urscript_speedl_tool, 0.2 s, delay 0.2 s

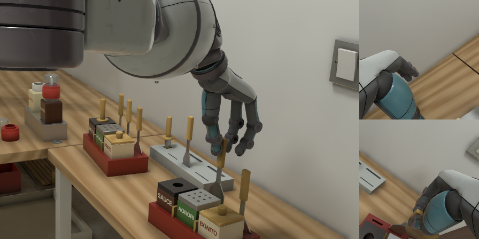R 107 332 958, 1 100 1, 80 -1 60, 10, tips 30 47 154, 30 72 154, 6 83 154. L -354 252 1608, 0 100 0, -90 0 -44, 119, tips 21 14 152, 30 -130 154, 6 -130 154. Base. Camera 516, 2 29 96, 100 -7 0

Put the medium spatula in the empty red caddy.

speedl(in_tool([0.002, 0.002, 0.017, 0.00, 0.00, 0.00]), a=5) # right
rq_move(255) # right
set_thumb([0.000, 0.000, 0.000]) # right
set_index([0.000, 0.000, 0.000]) # right
set_middle([0.000, 0.000, 0.000]) # right
speedl(in_tool([0.000, 0.000, 0.000, 0.00, 0.00, 0.00]), a=5) # left
rq_move(0) # left
set_thumb([0.000, 0.000, 0.000]) # left
set_index([0.000, 0.000, 0.000]) # left
set_middle([0.000, 0.000, 0.000]) # left
set_base([0.000, 0.000, 0.00])
